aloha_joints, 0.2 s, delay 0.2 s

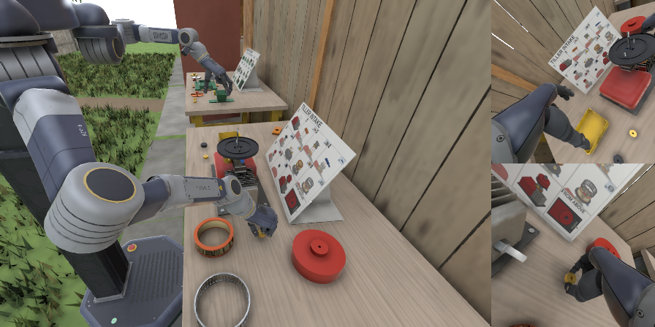R joints 53 64 -121 78 26 -34 68, 533 -250 29, -1 0 -100, 100 1 -1, 9, tips 15 30 124, 15 63 125, 6 45 63, -10 43 56, -22 41 51. L joints 83 96 -90 107 96 -51 -1, 464 310 323, 0 0 -100, -91 42 0, 94, tips 15 7 124, 24 -102 125, 6 -101 125, -10 -40 66, -21 -39 59. Torso joints 632. Base. Camera 380 -688 606, 18 81 -56, 98 -21 1
[1.447, 1.672, -1.578, 1.861, 1.676, -0.887, -0.026, 0.98, 0.015, 0.007, 0.124, 0.024, -0.102, 0.125, 0.006, -0.101, 0.125, -0.010, -0.040, 0.066, -0.021, -0.039, 0.059, 0.932, 1.125, -2.105, 1.366, 0.451, -0.598, 1.191, 0.09, 0.015, 0.030, 0.124, 0.015, 0.063, 0.125, 0.006, 0.045, 0.063, -0.010, 0.043, 0.056, -0.022, 0.041, 0.051, 0.632, 0.000, 0.000, 0.000]

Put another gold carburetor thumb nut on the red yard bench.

[1.447, 1.671, -1.579, 1.861, 1.675, -0.886, -0.026, 0.97, 0.015, 0.008, 0.125, 0.024, -0.102, 0.125, 0.006, -0.101, 0.125, -0.010, -0.040, 0.066, -0.021, -0.039, 0.059, 0.926, 1.095, -2.112, 1.327, 0.419, -0.573, 1.202, 0.10, 0.015, 0.029, 0.124, 0.015, 0.064, 0.125, 0.006, 0.044, 0.063, -0.010, 0.043, 0.056, -0.021, 0.041, 0.052, 0.633, 0.000, 0.000, 0.000]
